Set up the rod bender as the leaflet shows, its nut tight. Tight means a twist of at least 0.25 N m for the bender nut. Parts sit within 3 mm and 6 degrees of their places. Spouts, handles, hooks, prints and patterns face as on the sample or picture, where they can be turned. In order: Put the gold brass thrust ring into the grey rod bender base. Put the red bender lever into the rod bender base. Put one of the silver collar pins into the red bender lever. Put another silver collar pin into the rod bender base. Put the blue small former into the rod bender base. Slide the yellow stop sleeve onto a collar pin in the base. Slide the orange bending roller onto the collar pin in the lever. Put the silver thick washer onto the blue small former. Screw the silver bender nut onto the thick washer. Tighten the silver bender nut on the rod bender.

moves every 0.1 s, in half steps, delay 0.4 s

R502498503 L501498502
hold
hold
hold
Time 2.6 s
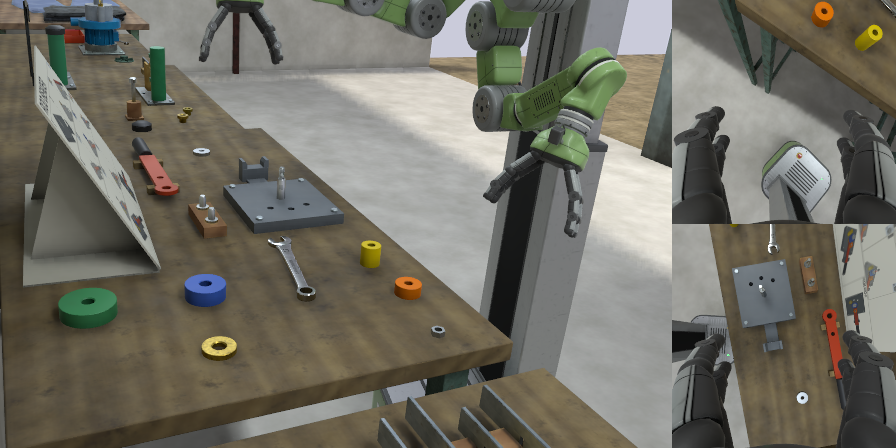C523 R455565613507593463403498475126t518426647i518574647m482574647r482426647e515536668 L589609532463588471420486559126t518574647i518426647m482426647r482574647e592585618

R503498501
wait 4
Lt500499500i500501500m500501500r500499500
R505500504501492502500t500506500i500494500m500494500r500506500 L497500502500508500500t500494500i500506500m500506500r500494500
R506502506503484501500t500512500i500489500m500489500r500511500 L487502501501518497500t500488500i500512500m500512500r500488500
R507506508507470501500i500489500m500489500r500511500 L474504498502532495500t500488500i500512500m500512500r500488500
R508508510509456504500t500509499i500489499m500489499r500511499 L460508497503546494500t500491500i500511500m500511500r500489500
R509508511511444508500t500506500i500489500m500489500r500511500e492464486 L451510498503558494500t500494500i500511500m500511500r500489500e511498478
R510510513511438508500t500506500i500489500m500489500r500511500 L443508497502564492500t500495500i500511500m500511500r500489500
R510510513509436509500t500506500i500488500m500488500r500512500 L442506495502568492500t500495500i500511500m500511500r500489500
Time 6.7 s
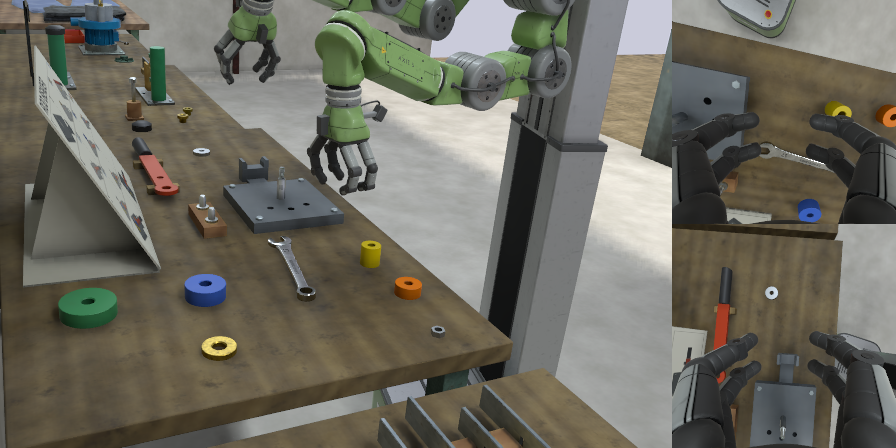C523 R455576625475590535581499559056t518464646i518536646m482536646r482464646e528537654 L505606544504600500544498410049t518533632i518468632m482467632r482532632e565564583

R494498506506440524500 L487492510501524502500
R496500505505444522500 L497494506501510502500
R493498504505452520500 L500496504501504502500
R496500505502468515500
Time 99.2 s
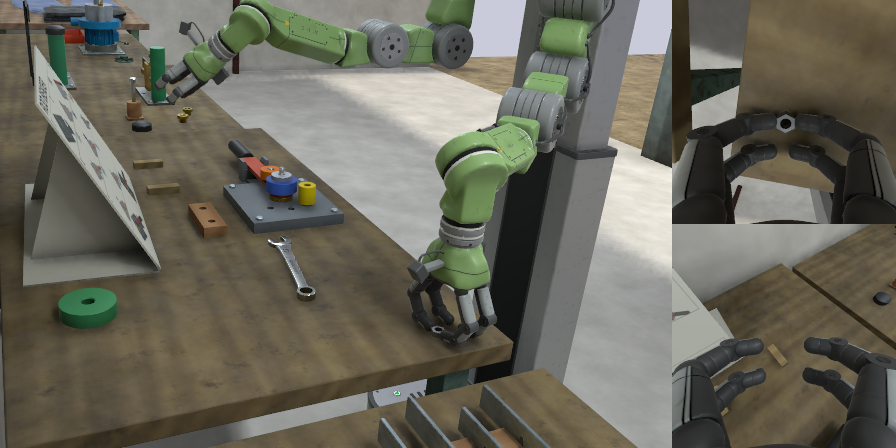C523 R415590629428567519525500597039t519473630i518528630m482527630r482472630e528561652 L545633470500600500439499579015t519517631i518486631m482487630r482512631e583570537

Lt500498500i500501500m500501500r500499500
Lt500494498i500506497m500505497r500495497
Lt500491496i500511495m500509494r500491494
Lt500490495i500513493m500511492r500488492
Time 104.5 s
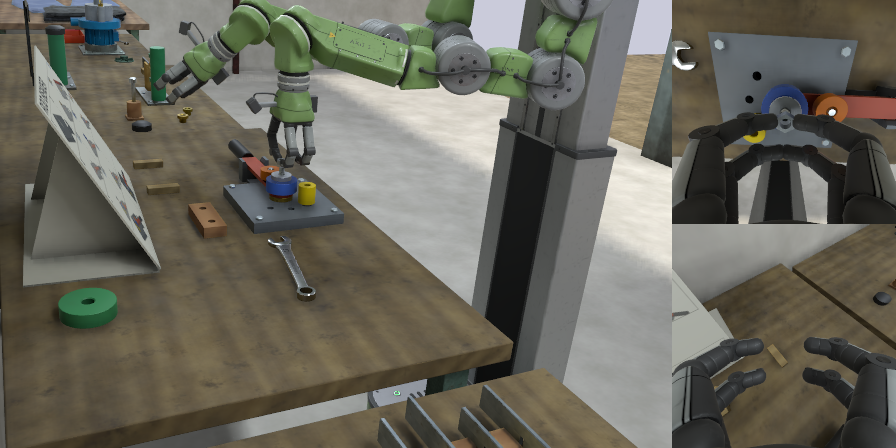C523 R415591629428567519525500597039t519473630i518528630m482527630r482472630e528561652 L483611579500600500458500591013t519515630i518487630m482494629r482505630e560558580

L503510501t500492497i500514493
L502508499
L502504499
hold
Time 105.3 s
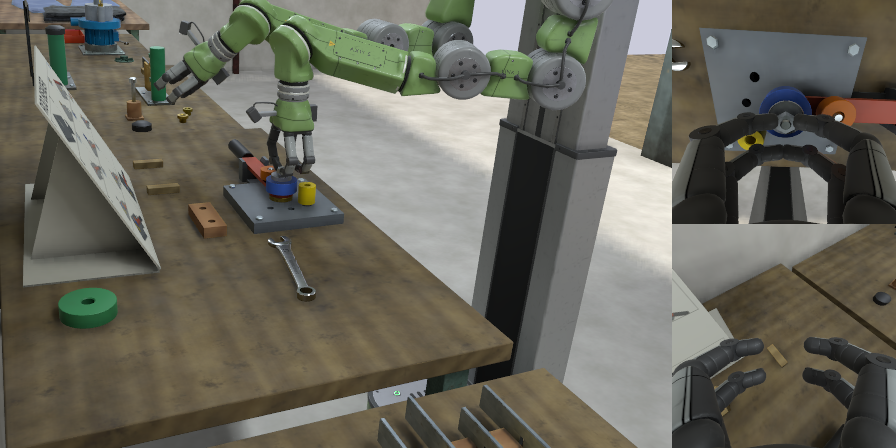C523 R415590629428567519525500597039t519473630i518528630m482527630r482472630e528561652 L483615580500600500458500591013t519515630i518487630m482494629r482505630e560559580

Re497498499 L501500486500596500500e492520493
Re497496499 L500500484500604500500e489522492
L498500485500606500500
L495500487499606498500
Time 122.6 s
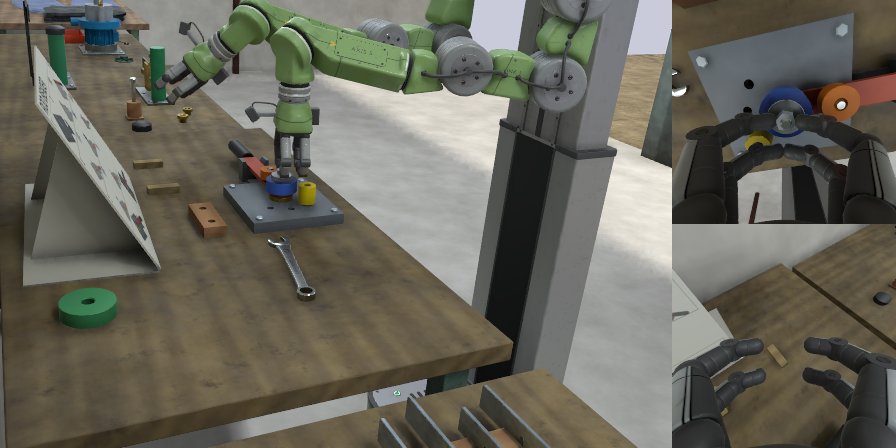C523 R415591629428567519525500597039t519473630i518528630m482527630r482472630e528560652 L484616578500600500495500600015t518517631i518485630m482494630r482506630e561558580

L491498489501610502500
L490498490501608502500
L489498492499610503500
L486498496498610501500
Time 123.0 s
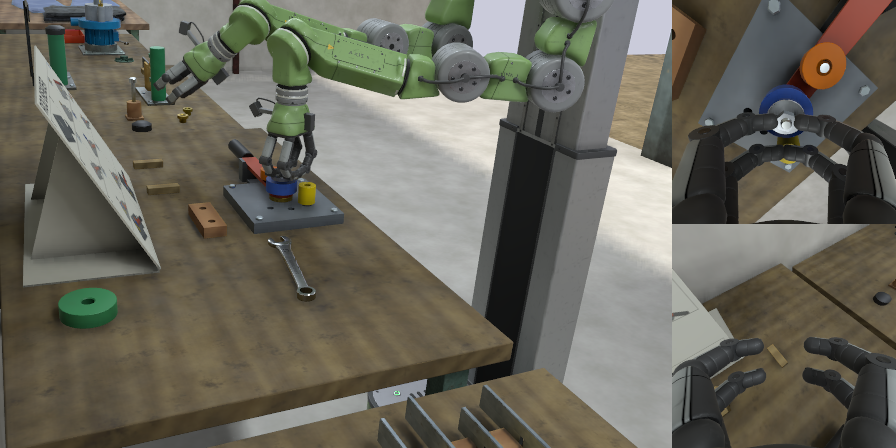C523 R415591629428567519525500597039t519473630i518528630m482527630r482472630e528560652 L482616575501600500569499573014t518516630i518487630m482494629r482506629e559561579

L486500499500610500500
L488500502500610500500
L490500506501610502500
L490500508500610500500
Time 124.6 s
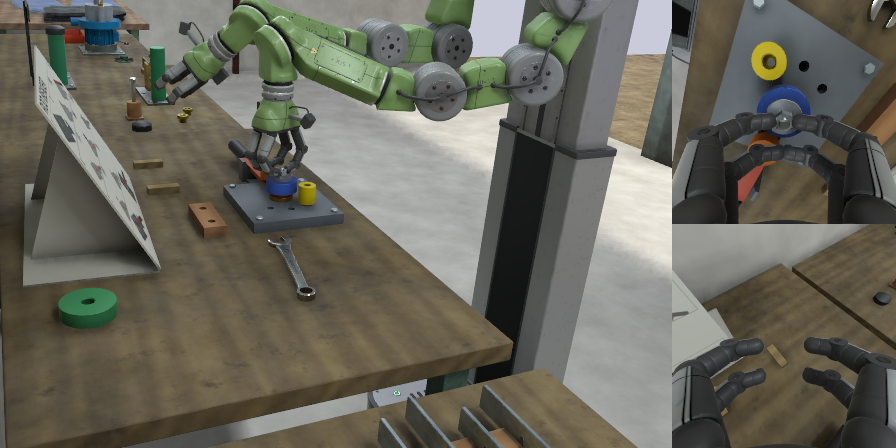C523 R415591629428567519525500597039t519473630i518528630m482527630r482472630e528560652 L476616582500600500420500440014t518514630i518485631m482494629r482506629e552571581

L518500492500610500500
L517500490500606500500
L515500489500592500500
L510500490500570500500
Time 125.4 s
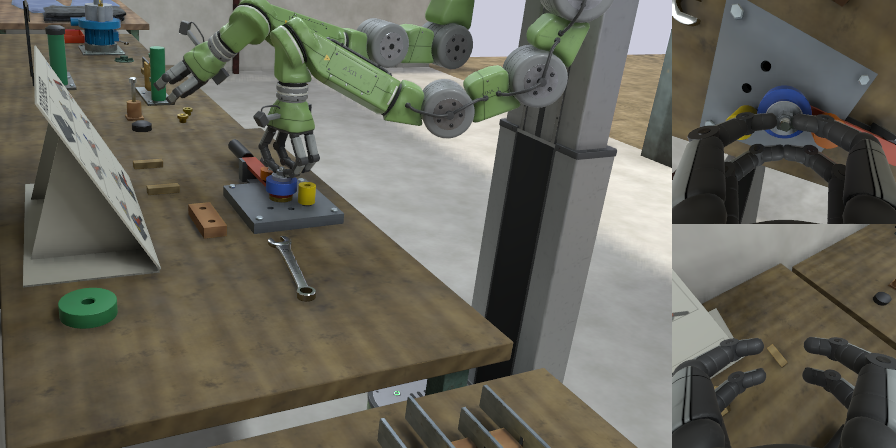C523 R415591629428567519525500597039t519473630i518528630m482527630r482472630e528560652 L483616581499600500436500577014t518515631i518486631m482494629r482506629e556579581

Lt500495497i500509495m500506497r500493497
Lt500494497i500511495m500507496r500493496
Lt500495498i500508496m500506497r500494497
L502498499500498500500t500498499i500503499m500502499r500498499
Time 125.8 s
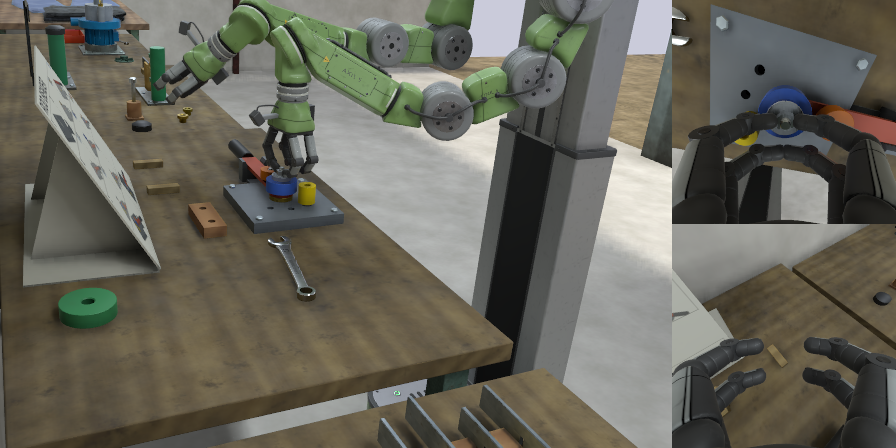C523 R415591629428567519525500597039t519473630i518528630m482527630r482472630e528560652 L483616581500600500440500580014t518515631i518486631m482494629r482506629e556579581

L502498499500496500500t500501500i500499500m500499500r500501500
L502498499500494500500
L503498501500490500500t500502500i500498500m500498500r500502500
L499498503500476500500t500502500i500498500m500498500r500503500
L497498504500456500500t500506500i500494500m500493500r500507500
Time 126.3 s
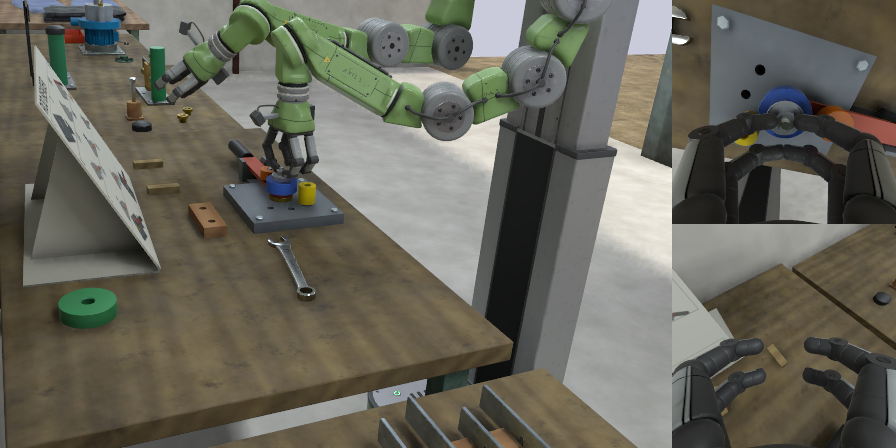C523 R415591629428567519525500597039t519473630i518528630m482527630r482472630e528560652 L483616581500600500440500580014t518516631i518486631m482494630r482506630e556579581

L495498507500434500500m500489500r500511500
L492498507500416500500t500502500i500496500
L490500506500404500500t500498500i500500499m500493501
L488500502501396502500
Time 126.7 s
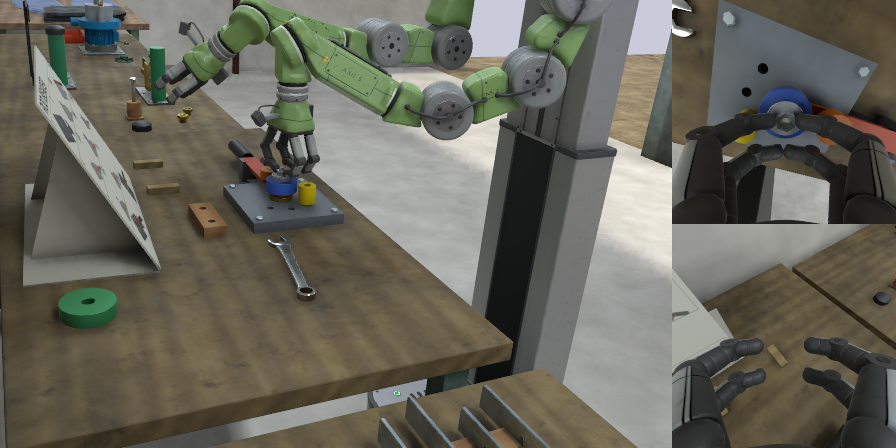C523 R415591629428567519525500597039t519473630i518528630m482527630r482472630e529560652 L482616581500600500429500570019t518519631i518484631m482491630r482509630e555578581

L486498499501392502500t500498500i500501500
L486498496500392500500t500499500e486482496
L487498493500394500500e486486496
L490498490500394500500e486486496
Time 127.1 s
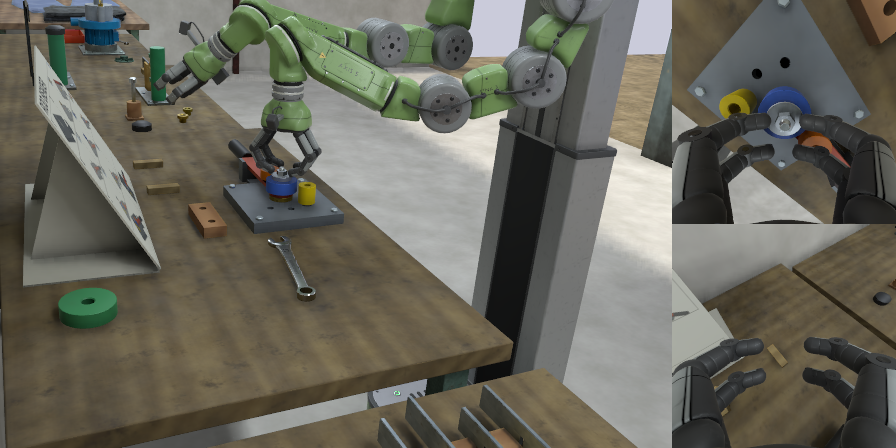C523 R415591629428567519525500597039t519473630i518528630m482527630r482472630e529560652 L480616582500600500401500512025t518521631i518480631m482481630r482518630e554574582

Re496508497 L493498488500392500500e490484494
Re496512497 L495498487500392500500e494482494
L498498485500394500500
L500498484500394500500
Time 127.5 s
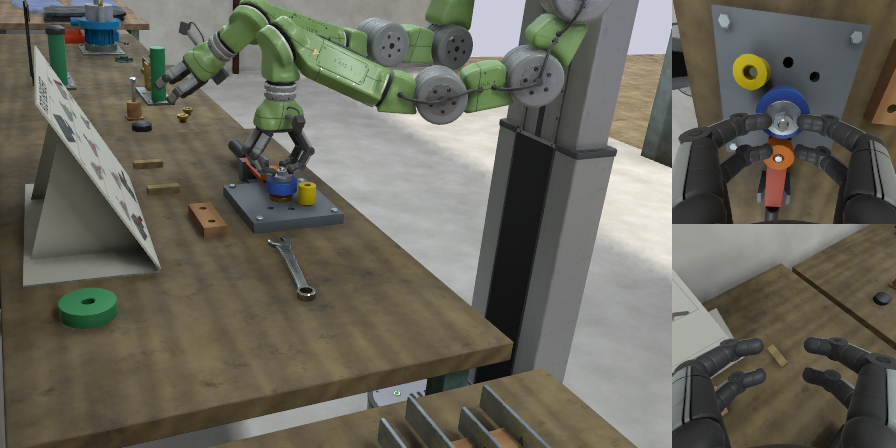C523 R415591629428567519525500597039t519473630i518528630m482527630r482472630e529560652 L476616581500600500423500436023t518520631i518480631m482481631r482519630e551571581

L505500484500392500500
L507498484500392500500
L510498485498394501500
L512498489498396501500
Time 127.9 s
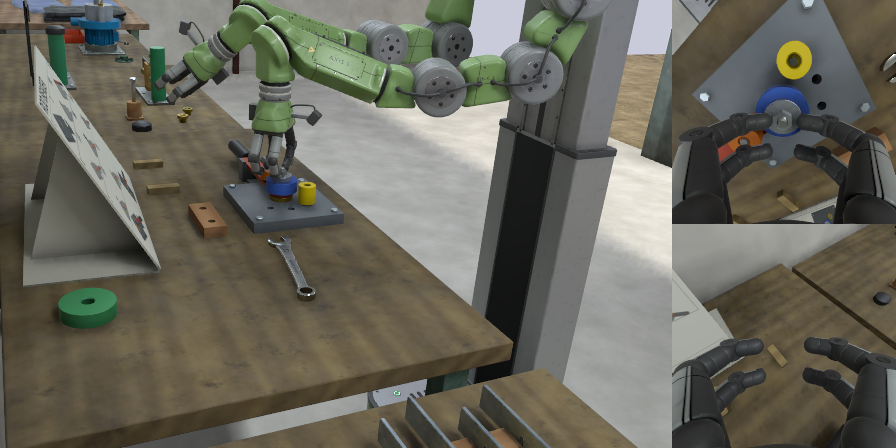C523 R415591629428567519525500597039t519473630i518528630m482527630r482472630e528561652 L475616578501600500493500400023t518519631i518480631m482481631r482519630e551567580

L513498490500412500500
L510498494500432500500
L507498496500462500500
L504500500501488502500
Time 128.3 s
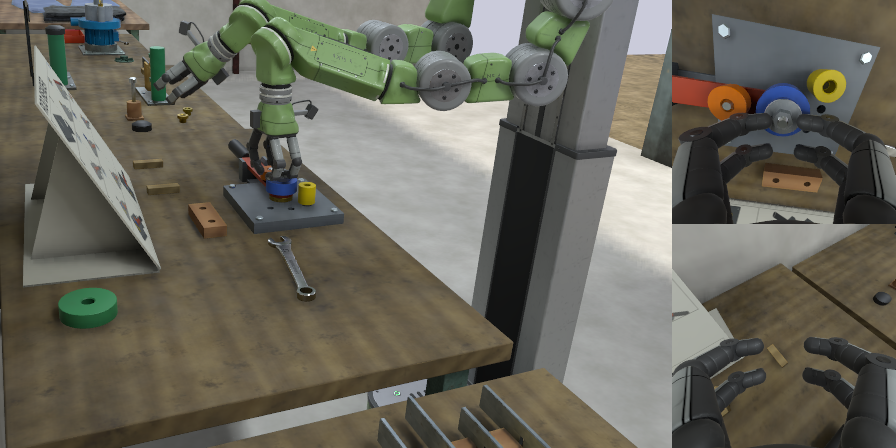C523 R415591629428567519525500597039t519473630i518528630m482527630r482472630e528561652 L476616575500600500568500426023t518519631i518480631m482481631r482519630e553563578

hold
L502498499500500500500
hold
hold
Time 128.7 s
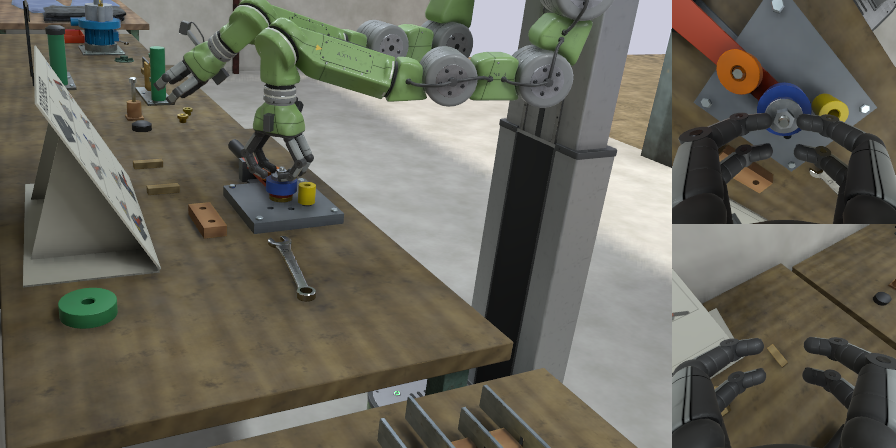C523 R415591629428567519525500597039t519473630i518528630m482527630r482472630e528561652 L477616574500600500592500460023t518519631i518480631m482481631r482519630e554562578

L503498501500502500500t500497500i500503500m500503500r500498501
L503498501500504500500t500495500i500505500m500505500r500496501
L503498501500506500500i500505500r500495500
L503498501500508500500t500496500i500501500m500505500r500495500
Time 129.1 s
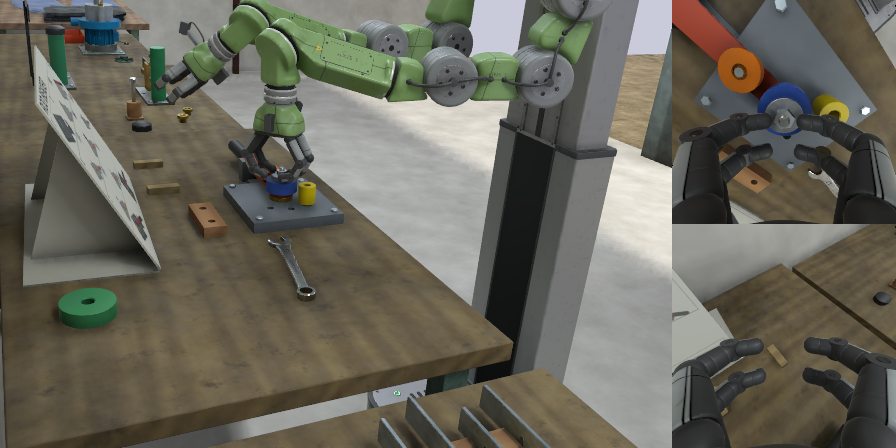C523 R415591629428567519525500597039t519473630i518528630m482527630r482472630e528561652 L477616574500600500592500461023t518519631i518480631m482481631r482519630e554562578

L500498500500512500500t500502500m500505500r500495500
L500498500500516500500i500500499m500505500r500495500
L499498503500524500500m500505500r500495500
L497500504500534500500m500505500r500495500
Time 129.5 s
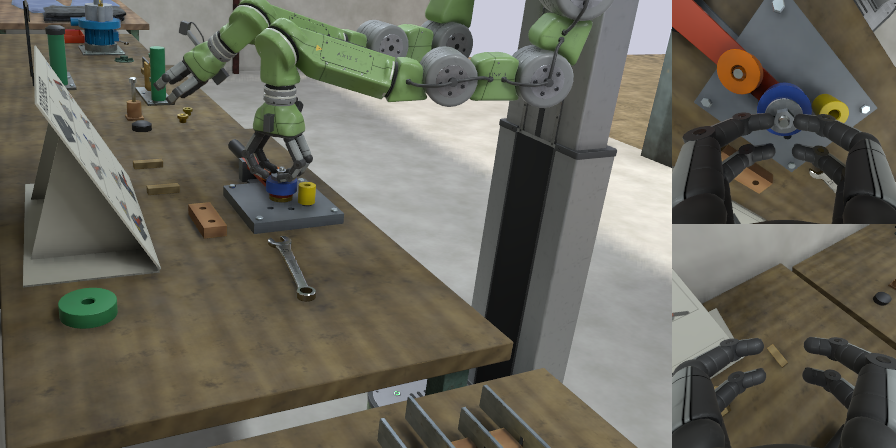C523 R415591629428567519525500597039t519473630i518528630m482527630r482472630e528561652 L477616574500600500591500458017t518516631i518483631m482485631r482515631e554562578

L498500505501550502500m500505500r500495500
Re497498499 L497498506501566502500m500505500r500495500e490516503
L496498509500582500500t500496499i500504499m500503498r500497498
L496498514498592501500t500493497i500509496m500506495r500494495
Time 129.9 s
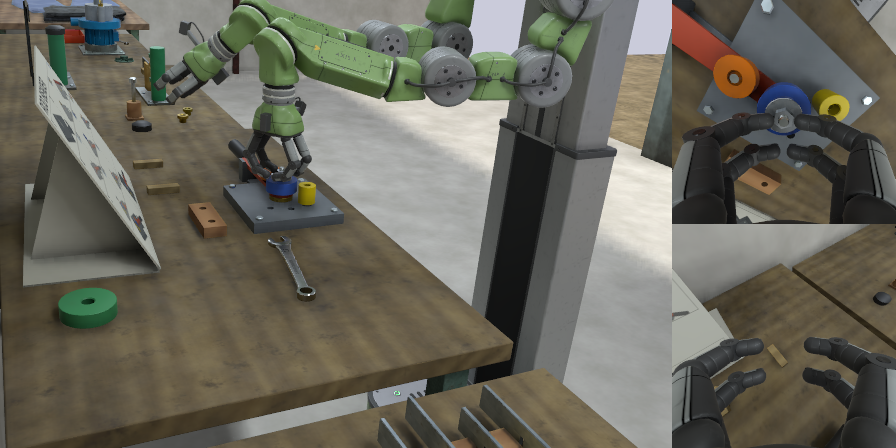C523 R415591629428567519525500597039t519473630i518528630m482527630r482472630e528561652 L477616574501600500583500444019t518518631i518483631m482490631r482510631e553562578

L499498514500594500500t500492496i500512494m500509493r500491493
L502500515500594500500m500508494
L505498513501596502500t500493497i500512495m500509495r500491495
L507498512501596502500
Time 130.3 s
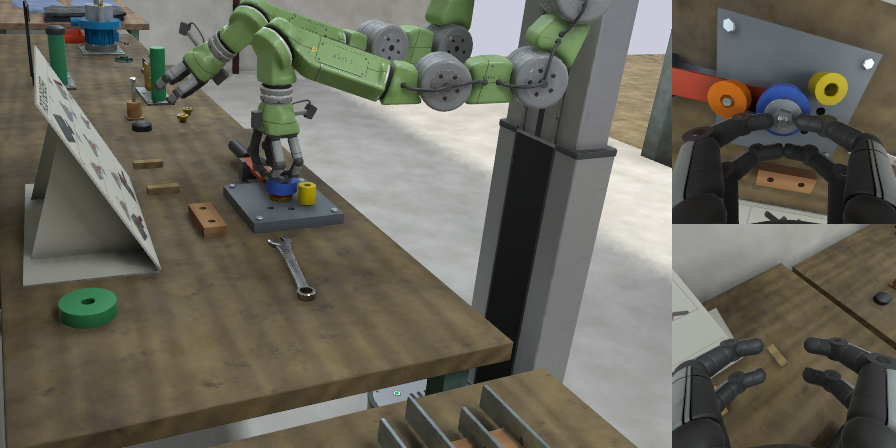C523 R415591629428567519525500597039t519473630i518528630m482527630r482472630e528561652 L475616576500600500542500409018t518516630i518482631m482493631r482506631e551565579

L511498512500596500500
L513500511500590500500i500512494
L510500506500568500500
L508500502500542500500
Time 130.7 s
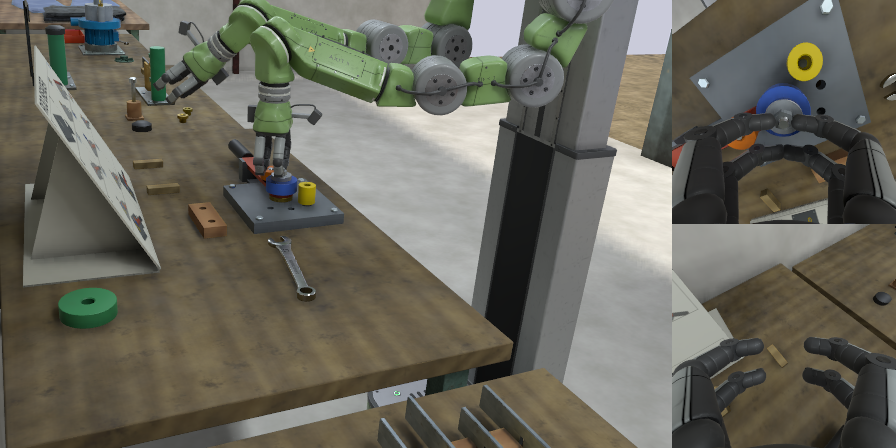C523 R415591629428567519525500597039t519473630i518528630m482527630r482472630e528561652 L475616579500600501472501404015t518514630i518484631m482494629r482506630e551568580

L504500503500520500500
hold
L501500502t500494497m500508495r500492495
Lm500509495r500491495
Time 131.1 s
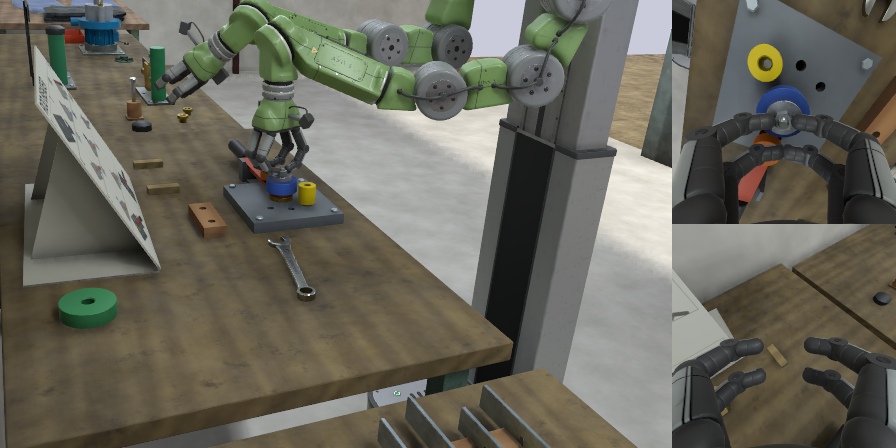C523 R415590629428567519525500597039t519473630i518528630m482527630r482472630e528561652 L476615581500600500424500435014t518514630i518484631m482494629r482506630e552570581

L503498501500500500500
hold
hold
hold
L503498501
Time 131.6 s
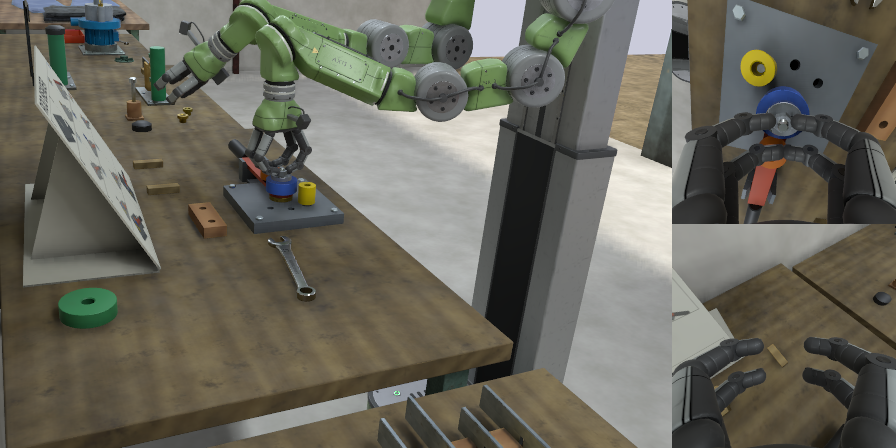C523 R415591629428567519525500597039t519473630i518528630m482527630r482472630e528561652 L477615581501600500420500439014t519514630i518484631m482494630r482506630e552570581

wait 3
Lm500508495r500492495
L501500502t500497499i500505498m500503498r500497498
L502500503501504502500t500501500i500500501m500499500r500501500
L503500505501514502500i500499500m500497500r500503500
L505502504500522500500t500502500i500498500m500497500r500503500
L506502503500528500500t500502500i500497500m500497500r500503500
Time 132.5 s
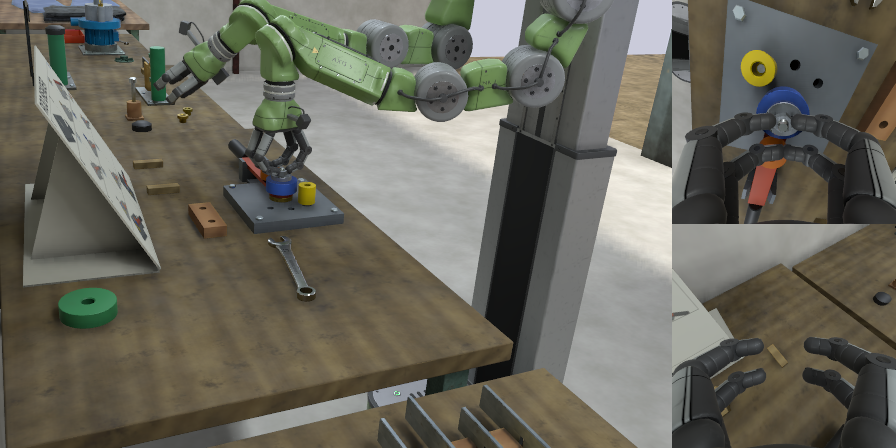C523 R415590629428567519525500597039t519473630i518528630m482527630r482472630e528561652 L477615581501600500421500439014t519514630i518484631m482494630r482506630e552570581

L508500502500532500500t500503500i500496500m500496500r500504500
L507500501500526500500t500503500i500494500m500491500r500509500
L504502500500516500500t500501500m500492501
Li500495500r500506501
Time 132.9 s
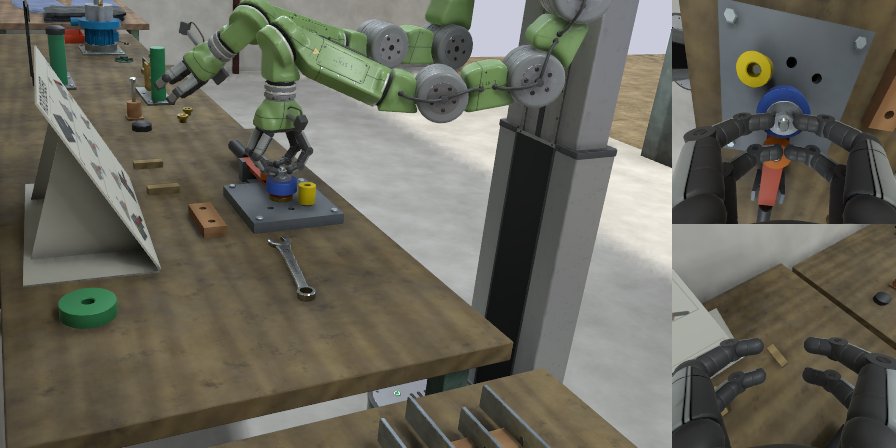C523 R415591629428567519525500597039t519473630i518528630m482527630r482472630e528561652 L477616582500600500412500452018t519516630i518483631m482491630r482509630e552571581

Lt500499501
hold
hold
Lt500497501i500501501m500503500r500497500
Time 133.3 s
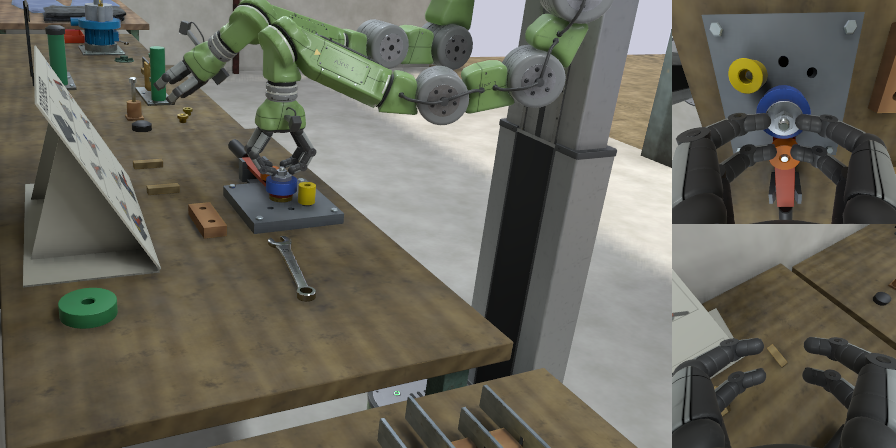C523 R415590629428567519525500597039t519473630i518528630m482527630r482472630e528561652 L478616582500600500407500464024t519518630i518478630m482483630r482517630e552572581

Lt500495501i500504501m500505500r500495500
L505500502t500496500r500495500
Lt500502500i500505500m500505500r500495500
Li500505500m500505500r500495500
Li500505500m500505500r500495500
Li500505500m500505500r500495500
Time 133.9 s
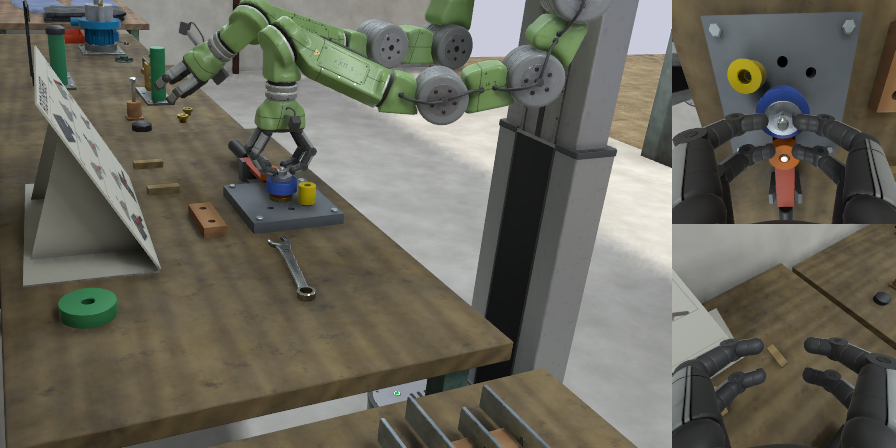C523 R415591629428567519525500597039t519473630i518528630m482527630r482472630e528561652 L477616582500600500407500464020t519514631i518478631m482485631r482515631e552572581

Li500505500m500505500r500495500
Li500502500m500505500r500495500
Lt500492496i500510494m500510493r500490493
Lt500484491i500520487m500520484r500480484
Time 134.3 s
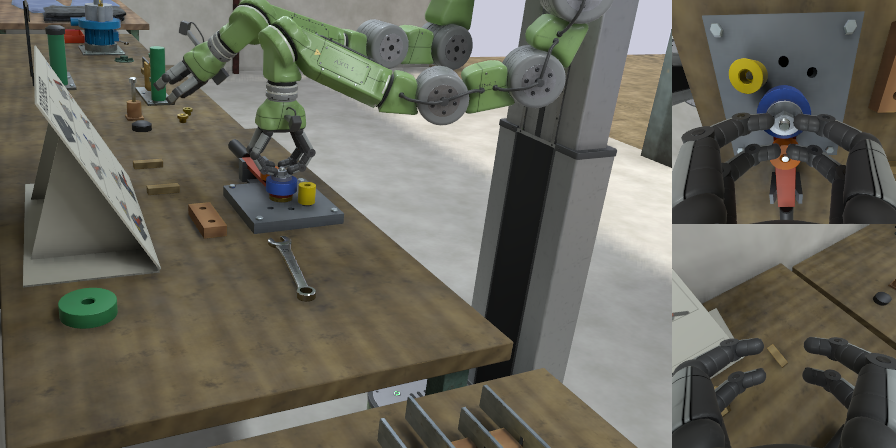C523 R415591629428567519525500597039t519473630i518528630m482527630r482472630e528561652 L478616582500600500407500464017t519517630i518484630m482491631r482509631e553572582

Lt500480486i500527479m500526475r500474475
Lt500481488m500525477r500475477
Lt500480487i500529479m500526478r500474478
Lm500526479
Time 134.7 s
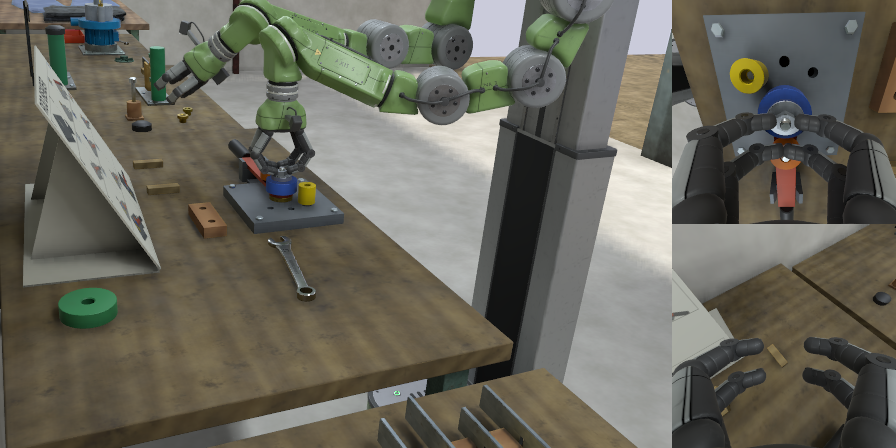C523 R415591629428567519525500597039t519473630i518528630m482527630r482472630e528561652 L478616582500600500407500464013t519515630i518486630m482494630r482506631e553572582

hold
hold
hold
hold
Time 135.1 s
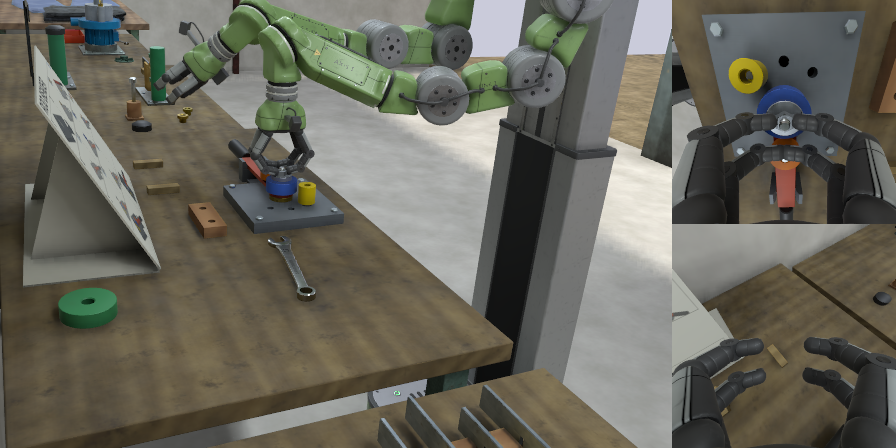C523 R415591629428567519525500597039t519473630i518528630m482527630r482472630e528561652 L478616582500600500407500464013t520514630i518485630m482495629r482505629e553572582

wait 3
L504502500500506500500
L504502500500512500500
L507504501500518500500
L507506501501524502500
L507508501500528500500
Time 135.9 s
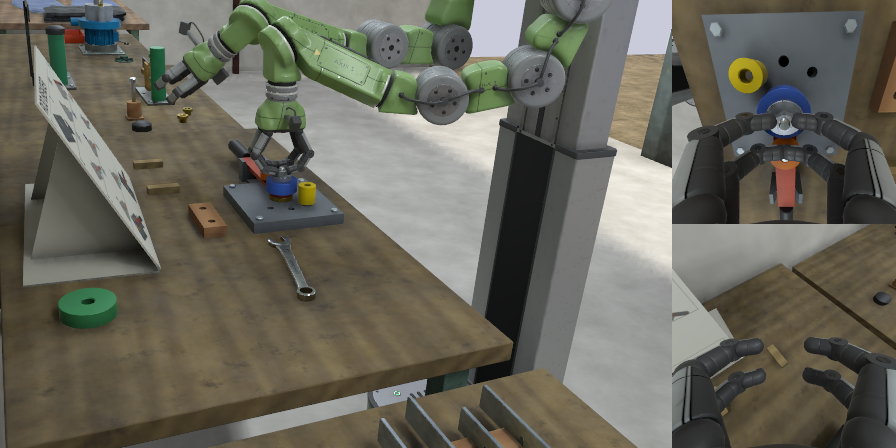C523 R415591629428567519525500597039t519473630i518528630m482527630r482472630e528561652 L478616582500600500406501466013t520514630i518485630m482495629r482505629e553572582

L509506500500530500500
L509506500500532500500
L509508500500532500500
L509506500500532500500
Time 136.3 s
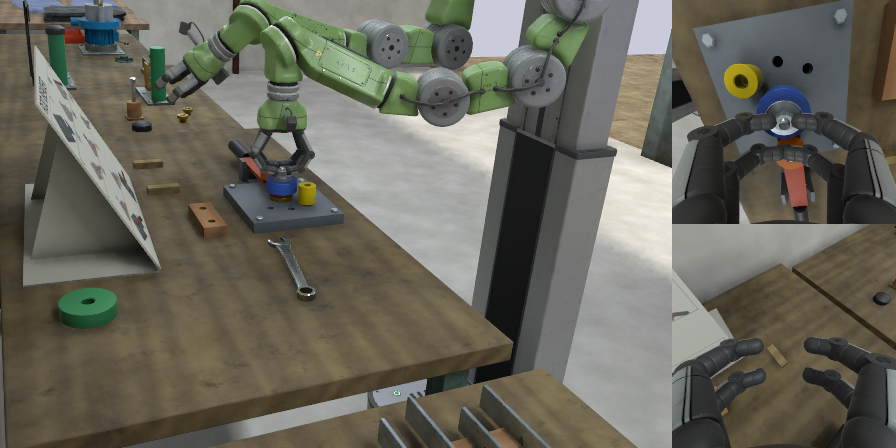C523 R415590629428567519525500597039t519473630i518528630m482527630r482472630e528561652 L478616582500600500402500482013t520514630i518485630m482495629r482505629e553573582

L509506500502530499500i501530479
L508506498502526499500t498481487i501530478
L508506498502522499500i502530478
L506506499500514500500i502529478
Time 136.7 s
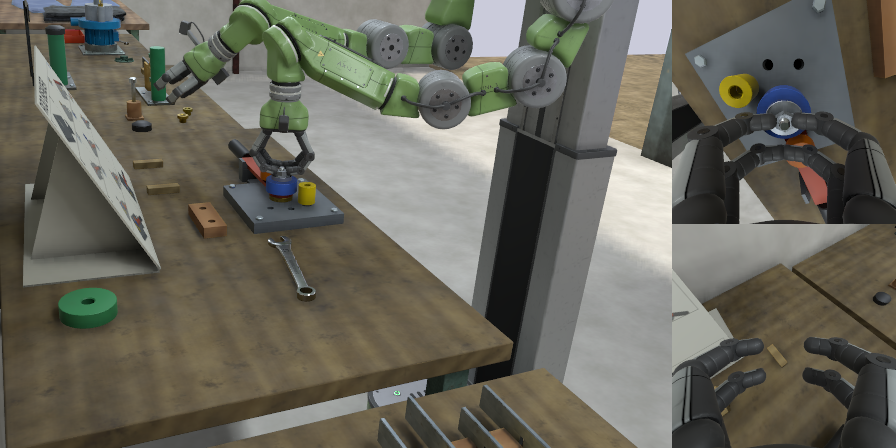C523 R415591629428567519525500597039t519473630i518528630m482527630r482472630e528561652 L479616583500600499400500505013t520514630i518485630m482495629r482505629e554574582

Lt500480487i502529478
Li502529478
Li502529478
L505506502502502499500t501485491i501524485m500521485r500479485
